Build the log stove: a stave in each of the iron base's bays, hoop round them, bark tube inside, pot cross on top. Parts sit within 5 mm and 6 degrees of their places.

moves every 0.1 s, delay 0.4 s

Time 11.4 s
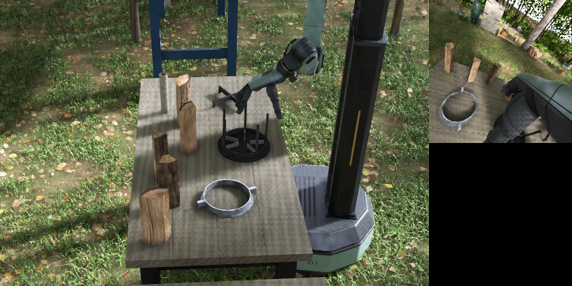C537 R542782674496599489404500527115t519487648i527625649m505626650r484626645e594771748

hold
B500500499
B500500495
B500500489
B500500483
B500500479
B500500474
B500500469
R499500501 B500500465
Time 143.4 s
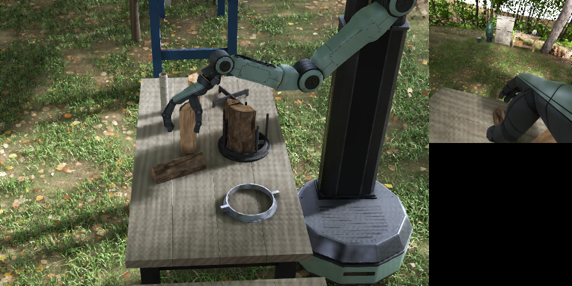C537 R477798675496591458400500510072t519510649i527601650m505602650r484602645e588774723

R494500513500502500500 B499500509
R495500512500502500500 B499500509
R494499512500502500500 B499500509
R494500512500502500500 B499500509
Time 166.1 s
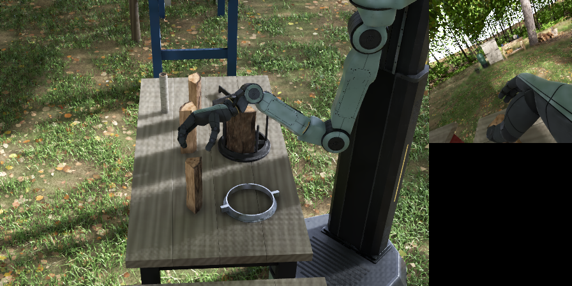C537 R488794645473556422405500532072t520511649i527602650m505602650r484602645e607809677

R501502500500500500500
R501511497501502500500
R500520493501503500500
R499524491500502500500
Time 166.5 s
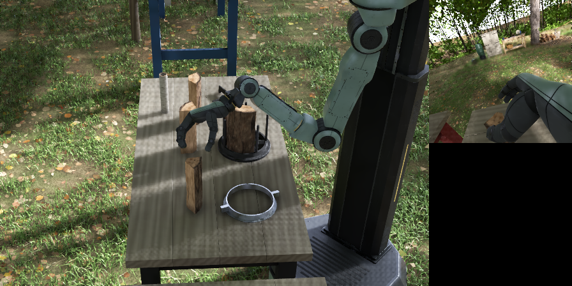C537 R488794645478564426404500529072t520511649i527602650m505602650r484602645e602808677

R498526491
R497524493
R498519494
R500510496
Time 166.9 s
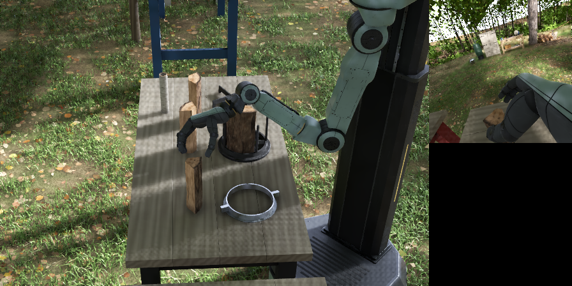C537 R488801642476565428405500532072t520511649i527602650m505602650r484602645e607809676

hold
R500500500
hold
Rt500501500i500499500m500498500r500498500
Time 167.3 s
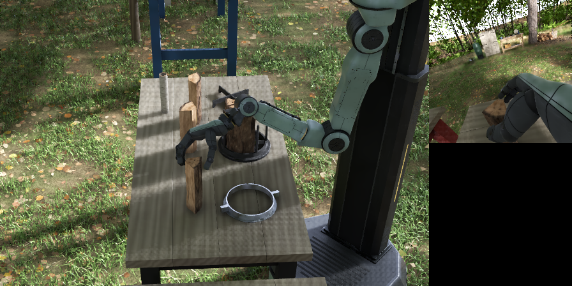C537 R487809639476565428405500532072t520511649i527602650m505602650r484602645e610809676

Rt500505500i500495500m500494500r500495500
Rt500508500i500492500m500491500r500491500
Rt500511500i500490500m500489500r500489500
Rt500511500i500489500m500489500r500489500
Rt500510500i500489500r500489500
Rt500497500i500494500m500501500r500495500
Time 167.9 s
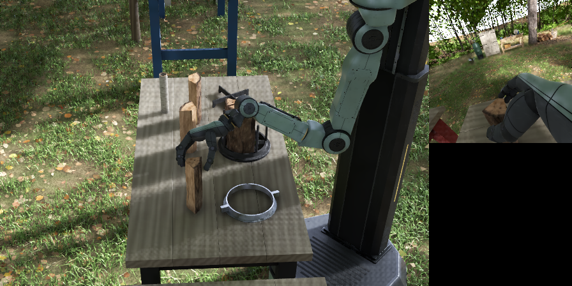C537 R487809639476565428405500532066t520513649i527599650m505598650r484599645e610809676

Rt500505499i500497499m500497499r500496500
Rt501517497i500492498m500494498
Rt502530493i499487497m500491497
R500499500t503530493i499485497m500491497
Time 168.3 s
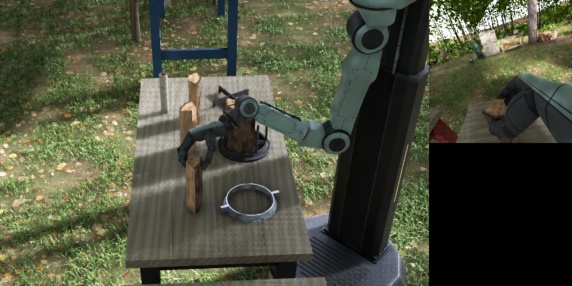C537 R487809639475564428405500532048t520521649i527588651m505589651r484585645e610809676

R500492500t503530493i499482496m501488497r500499500
R500484500r500497500
R500481500
R500483501
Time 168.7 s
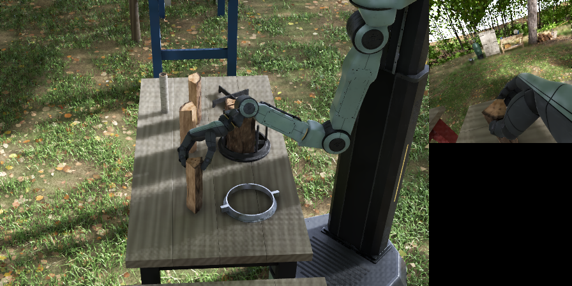C537 R487809639476565428405500532046t519523649i527588650m505589650r484583645e610809676

R501490501
R500496500
hold
R500499500
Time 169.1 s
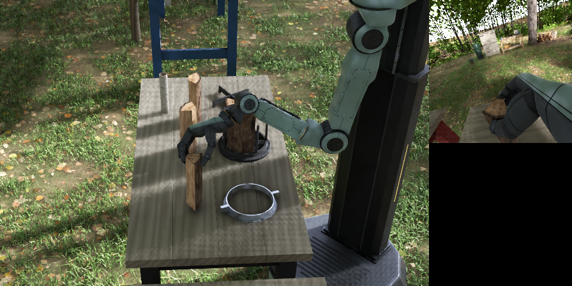C537 R487804639476565428405500532046t519523649i527588650m505588650r484581645e607809676

hold
R501496501e500497500
R501490500e500491500
R500484500e500484500
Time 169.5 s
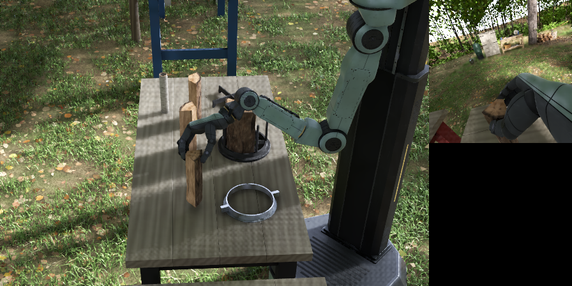C537 R487802639476565428405500532046t519523649i527588650m505588650r484580645e606808676

R500478500e499480500
R500474501e498479500
R500475501e498479500
R500476500e499479500
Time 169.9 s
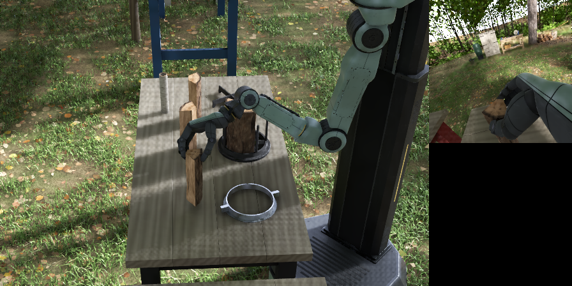C537 R487799639476564428405500532046t519523649i527588650m505588650r484580645e606805676

R501478500e500479500
R501479500e500480500
R501479500e500480500
R500479500e500480500
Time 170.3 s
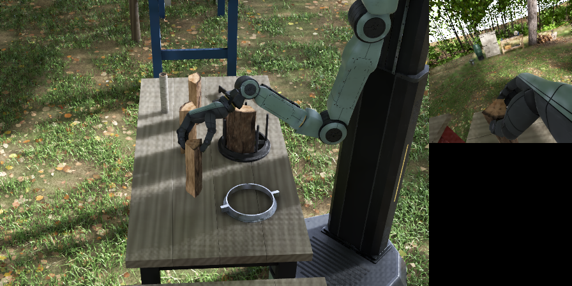C537 R487788640475565428405500532046t519523649i527588650m505588650r484580645e605795676

R500480500e500480500
R500481500e501480500
R500479501e500480500
R501479501e500480500
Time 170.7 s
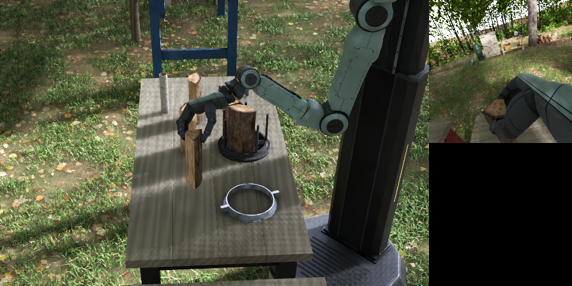C537 R487779639475565428405500532046t519523649i527588650m505588650r484580645e606786676

R501479500e500480500
R500481500e501480500
R500486500e503481500
R500493500e503489500
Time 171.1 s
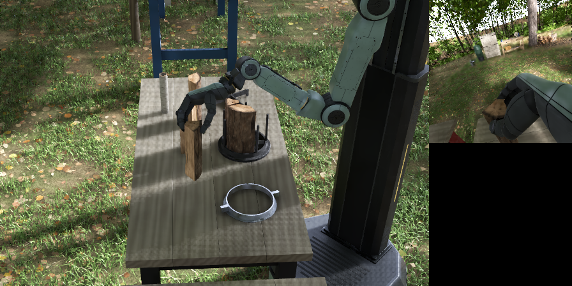C537 R487770640475565428405500532046t519523649i527588650m505588650r484580645e606777676

hold
hold
hold
hold
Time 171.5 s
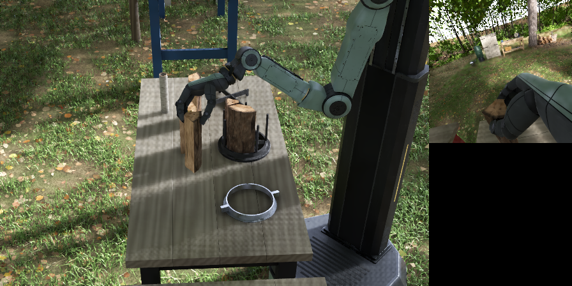C537 R487763639475565428405500532046t519523649i527588650m505588650r484580645e606769676

R502498502
R508497510500501500500
R515495519
R522492528500502500500
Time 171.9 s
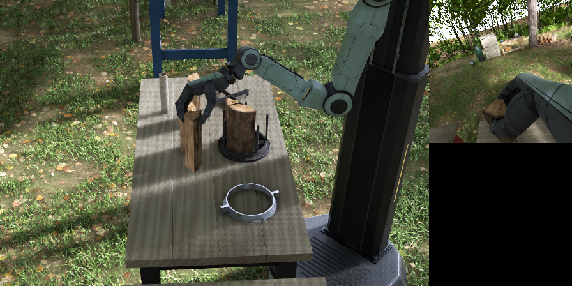C537 R487763639475565428405500532046t519523649i527588650m505588650r484580645e606770676

R527491536500502500500
R530490539500502500500
R531490540500502500500
R531491540500502499500
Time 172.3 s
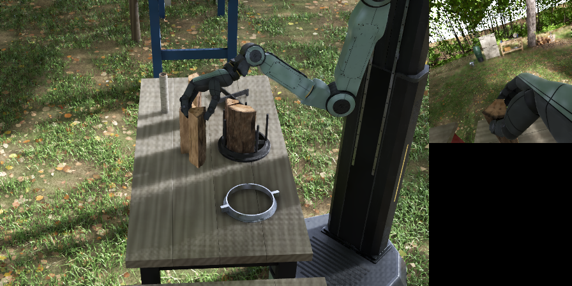C537 R492761647474565428406500534046t519523649i527588650m505588650r484580645e612770677

R531491541500502499500
R531490541500502500500
R531491541500502500500
R531491541500502499500
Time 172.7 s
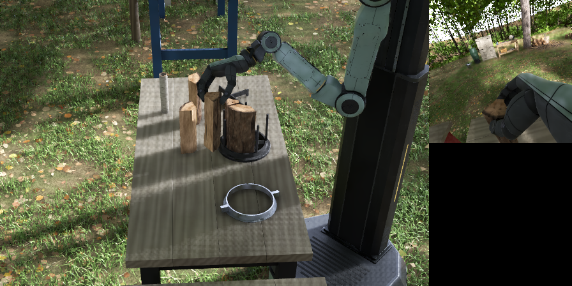C537 R506758665471564429407500538046t519523649i527588650m505588650r484580645e621771677

R530492540500502499500
R529492540500502499500
R530493540500502499500
R530494541500502500500
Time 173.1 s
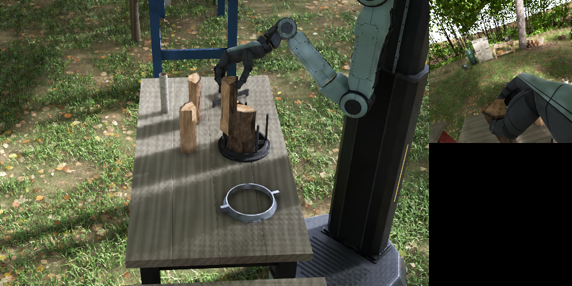C537 R520754683468564430409500542046t519523649i527588650m505588650r484580645e625771676

R530497541500502500500
R531501541500502499500
R530506541
R523514532500501499500
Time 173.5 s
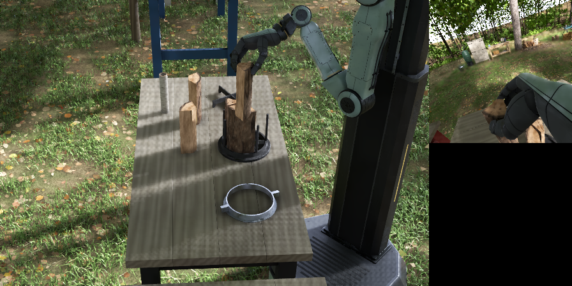C537 R533751701465564431411500545046t519523649i527588650m505588650r484580645e623771677

R515522522
R508524511
R503523503
R501519500
